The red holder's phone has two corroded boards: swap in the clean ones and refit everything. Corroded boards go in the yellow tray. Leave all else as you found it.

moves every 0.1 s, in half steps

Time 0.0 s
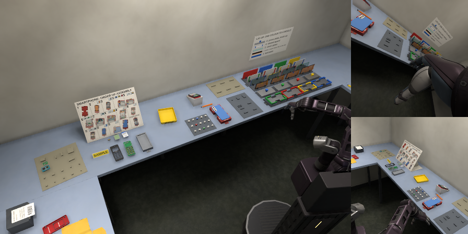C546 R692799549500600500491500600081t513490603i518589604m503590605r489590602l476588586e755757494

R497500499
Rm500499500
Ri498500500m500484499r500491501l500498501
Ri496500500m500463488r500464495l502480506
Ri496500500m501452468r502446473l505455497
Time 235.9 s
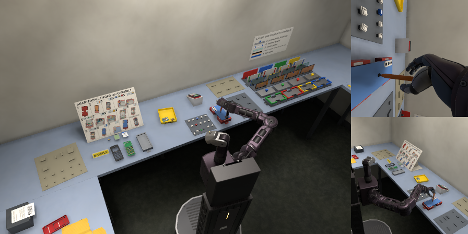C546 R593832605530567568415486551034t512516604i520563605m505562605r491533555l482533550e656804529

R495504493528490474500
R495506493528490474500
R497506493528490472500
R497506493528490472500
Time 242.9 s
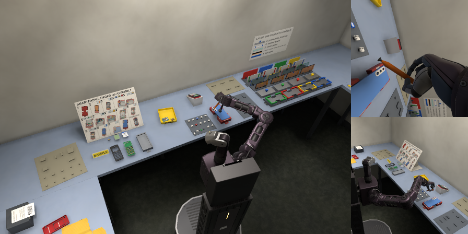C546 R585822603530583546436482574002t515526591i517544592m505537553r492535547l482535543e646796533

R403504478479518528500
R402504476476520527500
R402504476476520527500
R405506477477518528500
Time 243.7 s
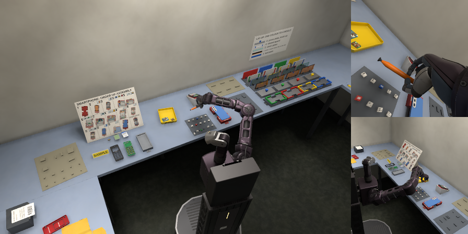C546 R546825593502599512464490593002t515526591i517544592m505537553r492535547l482535543e618788542

R412506479478516526500
R419504480481516523500
R440504483485512517500
R459502488492508512500
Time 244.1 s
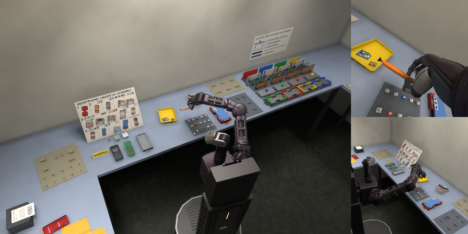C546 R530827589488599498475499597002t515526591i517544592m505537553r492535547l482535543e606789544

R480500493496504506500
hold
Rt503505498r499501500
hold
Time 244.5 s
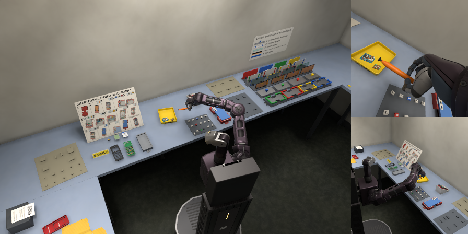C546 R528827588485599497476500597002t515526591i517544592m505537553r492535547l482535543e604790544

hold
B500498501
B501491503
B503480505
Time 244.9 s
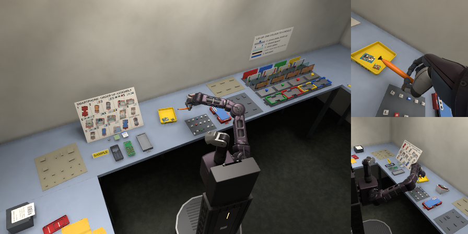C546 R528827588486599497476500597002t516526591i517544592m505537553r491536547l482535543e605790545

B504469508
B505460511
B507452514
B508445515
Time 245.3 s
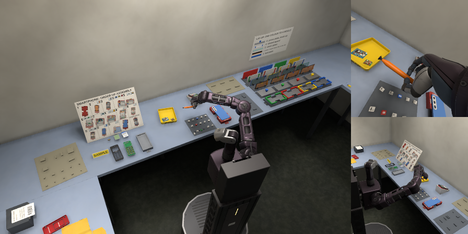C546 R539827594485599496473500596002t516526591i517544592m505537553r491536547l482535543e617790552

B509439517
B509435518
B510433519
B510433519
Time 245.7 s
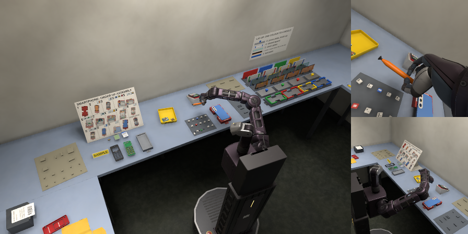C546 R556827603486599495468500595002t516526591i517544592m505537553r491536547l482535543e636790566

B509435518
B509438517
B508442516
B507448515
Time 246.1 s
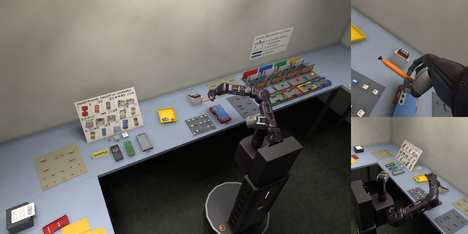C546 R573827614486599495463500593002t516526591i517544592m505537553r491536547l482535543e654790581

B506456513
B505464510
B504474507
B502485504
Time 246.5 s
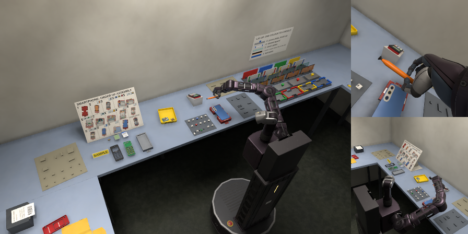C546 R582827621486599494460500592002t516526591i517544592m505537553r491536547l482535543e664790590

hold
hold
hold
hold
